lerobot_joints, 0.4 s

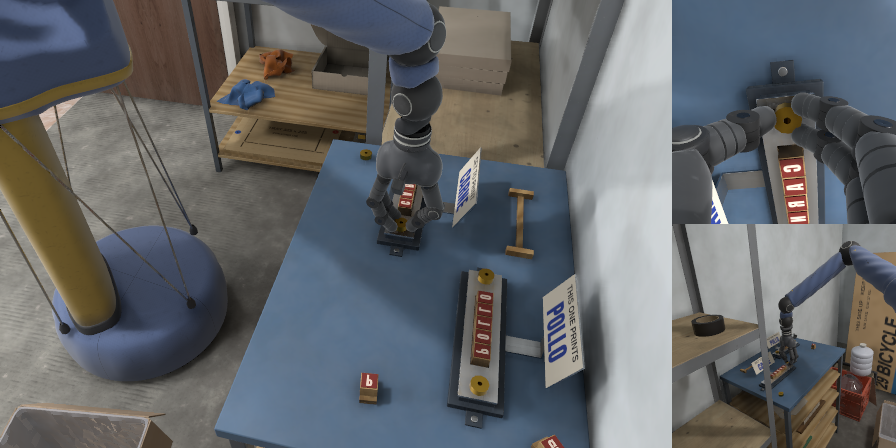R joints -6 111 -25 109 -54 11 -20, 485 -755 51, 0 1 -100, -62 78 0, 13, tips 0 -18 175, 15 16 177, -15 18 177. Torso joints 681. Base. Camera 35 -1345 761, 33 63 -70, 88 -47 -1
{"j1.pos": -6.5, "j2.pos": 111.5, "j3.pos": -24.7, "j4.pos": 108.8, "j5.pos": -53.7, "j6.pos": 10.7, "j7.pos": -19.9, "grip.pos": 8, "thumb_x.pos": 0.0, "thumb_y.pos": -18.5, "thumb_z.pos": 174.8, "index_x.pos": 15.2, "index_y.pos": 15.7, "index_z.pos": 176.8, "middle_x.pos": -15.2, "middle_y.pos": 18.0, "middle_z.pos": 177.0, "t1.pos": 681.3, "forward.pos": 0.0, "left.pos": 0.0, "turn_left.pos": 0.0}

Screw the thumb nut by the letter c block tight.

{"j1.pos": -1.5, "j2.pos": 107.5, "j3.pos": -25.0, "j4.pos": 108.3, "j5.pos": -59.8, "j6.pos": 8.6, "j7.pos": 23.5, "grip.pos": 0, "thumb_x.pos": 0.0, "thumb_y.pos": 8.9, "thumb_z.pos": 161.2, "index_x.pos": 15.2, "index_y.pos": -6.2, "index_z.pos": 167.1, "middle_x.pos": -15.2, "middle_y.pos": -4.7, "middle_z.pos": 167.3, "t1.pos": 681.6, "forward.pos": 0.0, "left.pos": 0.0, "turn_left.pos": 0.0}
